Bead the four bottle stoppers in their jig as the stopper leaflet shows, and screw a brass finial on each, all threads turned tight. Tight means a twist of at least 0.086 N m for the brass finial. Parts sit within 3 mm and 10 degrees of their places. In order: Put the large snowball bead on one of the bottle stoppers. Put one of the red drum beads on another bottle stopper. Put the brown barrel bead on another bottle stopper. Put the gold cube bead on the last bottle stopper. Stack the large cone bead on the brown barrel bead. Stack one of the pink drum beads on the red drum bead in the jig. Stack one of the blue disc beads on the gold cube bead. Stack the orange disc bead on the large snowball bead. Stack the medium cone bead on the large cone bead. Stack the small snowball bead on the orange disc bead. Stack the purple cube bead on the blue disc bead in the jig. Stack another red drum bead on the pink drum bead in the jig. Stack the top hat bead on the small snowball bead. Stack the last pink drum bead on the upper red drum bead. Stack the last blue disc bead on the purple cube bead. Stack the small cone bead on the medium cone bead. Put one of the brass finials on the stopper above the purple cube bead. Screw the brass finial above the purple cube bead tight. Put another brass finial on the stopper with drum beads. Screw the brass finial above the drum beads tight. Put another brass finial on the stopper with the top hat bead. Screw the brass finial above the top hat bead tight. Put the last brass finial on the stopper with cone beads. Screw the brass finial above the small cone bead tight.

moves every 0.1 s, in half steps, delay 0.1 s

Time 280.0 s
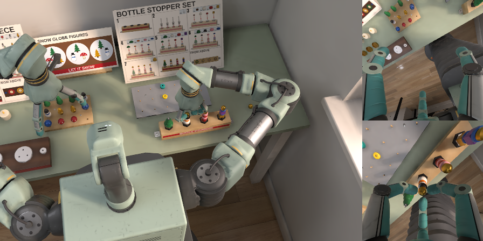C562 R516797415500600500540500408022t500481632i517509632m484510632e584740396 L417735383500600500598500521142t500582647i571459647m429459647e355696358

R587470531502450500500
R589492530500422500500
R589502532500406500500t500499500
R599510536500398498500
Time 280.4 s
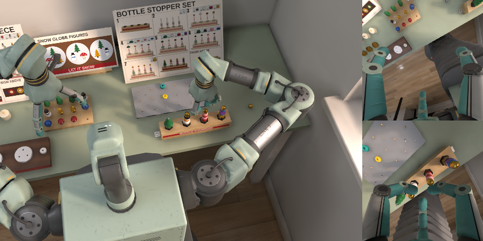C562 R529791420500600500558501419023t500481632i517510632m483510632e592735388 L417735383500600500598500521142t500582647i571459647m429459647e355696358

R612512541500398498500
R618516542500392500500
R618518540502384500500
R610522537502376500500
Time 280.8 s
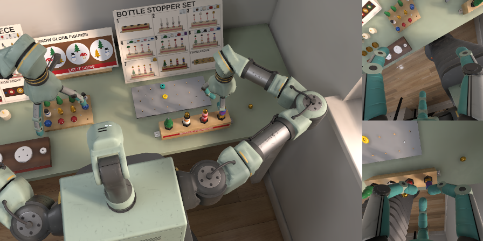C562 R545793426500600500593500463023t500480632i517510632m483510632e599733380 L417735383500600500598500521142t500582647i571459647m429459647e355696358

R603526535502374500500
R604538537502394498500
R606552537500422498500
R601574535500454498500
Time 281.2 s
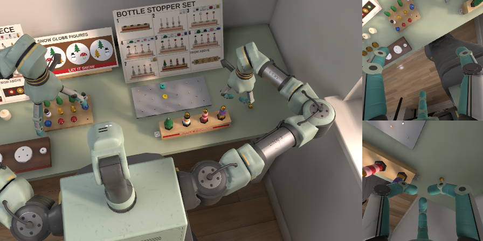C562 R563798433499600500596501528023t500480632i517510632m483510632e602734374 L417735383500600500598500521142t500582647i571459647m429459647e355696358

R589592530
R564598521502492500500
R537590511
R516560503
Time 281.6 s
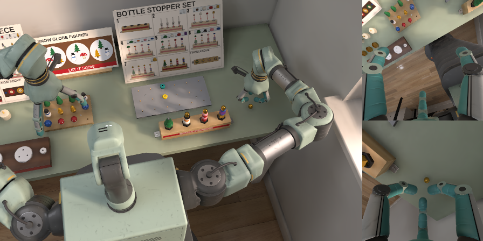C562 R578811439500600499588501547023t500480632i517510632m483510632e602737374 L417735383500600500598500521142t500582647i571459647m429459647e355696358

hold
hold
hold
hold
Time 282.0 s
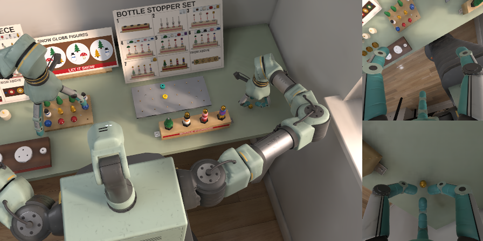C562 R580819440499600500588500547023t500480632i517510632m483510632e602740375 L417735383500600500598500521142t500582647i571459647m429459647e355696358

R500516500
R502534500
R502548500
R500548498
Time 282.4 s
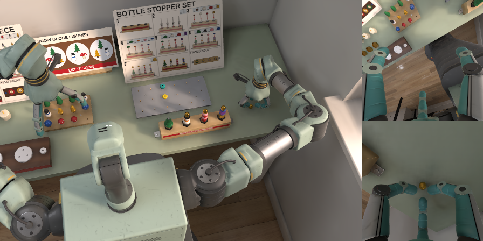C562 R581823440499600500588500547023t500480632i517510632m483510632e601741375 L417735383500600500598500521142t500582647i571459647m429459647e355696358

R498534498
hold
hold
Rt500504500i497498500m503498500
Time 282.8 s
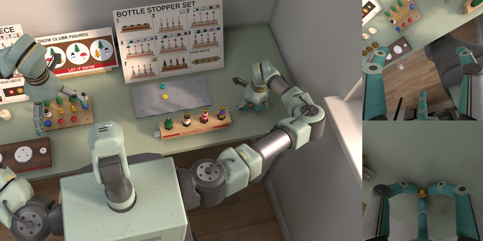C562 R581828440500600500588500547023t500480632i517510632m483510632e600743377 L417735383500600500598500521142t500582647i571459647m429459647e355696358

Rt500505500i496498500m504497500
Ri496498500m504497500
Rt500504500i496497500m504497500
Rt500499500i500499500m501500500
Rt500501499i497498498m503498498
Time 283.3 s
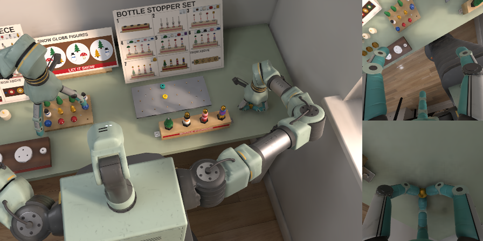C562 R581829440500600500588500547015t500484632i513508633m487508633e600743377 L417735383500600500598500521142t500582647i571459647m429459647e355696358

Rt500503497i494497495m506497495
Rt500505497i493496495m507496495
hold
hold
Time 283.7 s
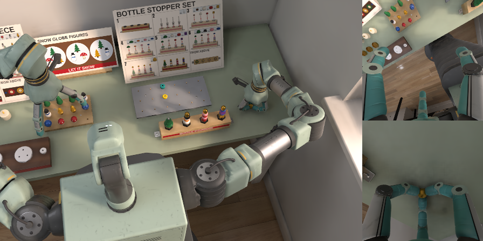C562 R581829440500600500588500547013t500484632i513507632m488507632e600743377 L417735383500600500598500521142t500582647i571459647m429459647e355696358

R500480498m505497497
R498460498
R494428497
R485402493
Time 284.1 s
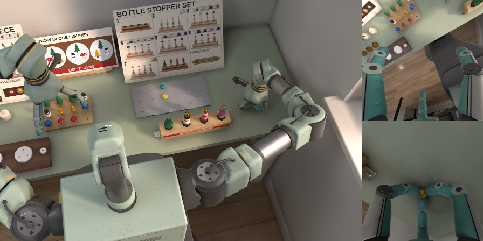C562 R581827440500600500588500547013t500484632i513507632m488507632e601743376 L417735383500600500598500521142t500582647i571459647m429459647e355696358

R467384487e509460491
R448380478e507460493
R421390471
R403406464498494498500
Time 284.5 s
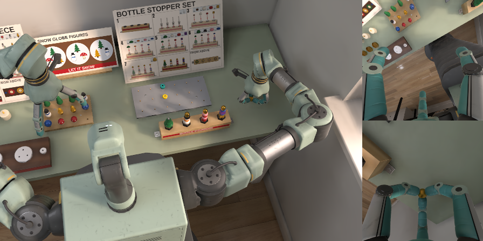C562 R577810438499600501588500547013t500484632i513507632m488507632e603737374 L417735383500600500598500521142t500582647i571459647m429459647e355696358

R392426461498464498500
R388444459500428498500
R388462459500398500500
R388472459500382500500
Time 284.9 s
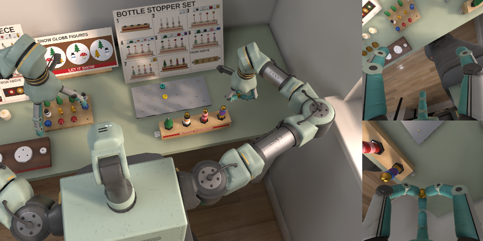C562 R561797433500600500580500560013t500484632i513507632m488507632e602733375 L417735383500600500598500521142t500582647i571459647m429459647e355696358

R384482458498378500500
R378488456498380500500
R372492455498390500500
R367494453500400500500e440482571
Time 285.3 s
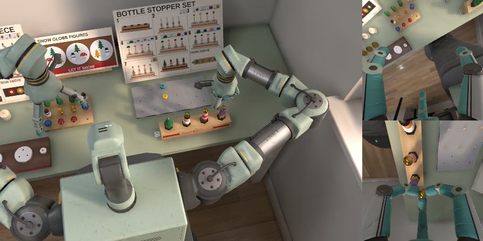C562 R542794426500600500526500596013t500484632i513507632m488507632e597731382 L417735383500600500598500521142t500582647i571459647m429459647e355696358

R367494451500408502500e430480574
R367496451500412502500
R367496451498414500500
R369496453500416500500
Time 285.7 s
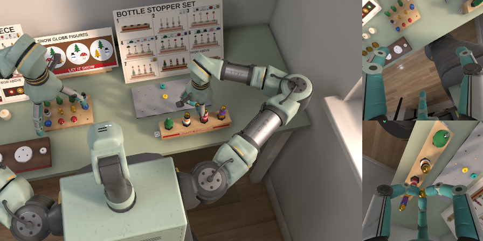C562 R521794419500600500472500596013t500484632i513507632m488507632e587728393 L417735383500600500598500521142t500582647i571459647m429459647e355696358

R382496458500424500500
R403496464500438502500
R438498475498460502500
hold
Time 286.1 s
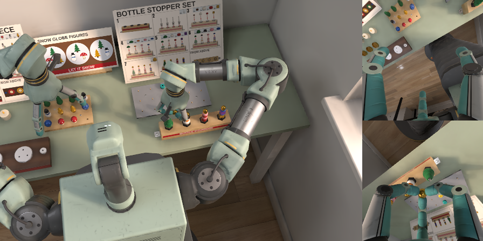C562 R502794412501600500434500575013t500484632i513507632m488507632e571725405 L417735383500600500598500521142t500582647i571459647m429459647e355696358

R491498493500492500500
hold
hold
hold
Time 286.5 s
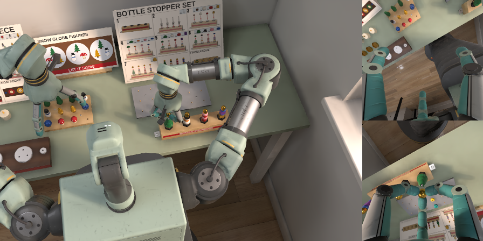C562 R498794410500600500427500569013t500484632i513507632m488507632e567725407 L417735383500600500598500521142t500582647i571459647m429459647e355696358

hold
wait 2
R502512498
R502524500
R502532500
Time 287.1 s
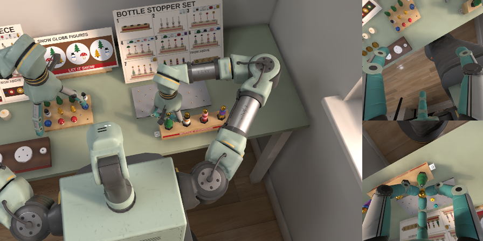C562 R498794410500600500427500569013t500484632i513507632m488507632e567725407 L417735383500600500598500521142t500582647i571459647m429459647e355696358

R500528500
R500520498
R500514498
R500508496
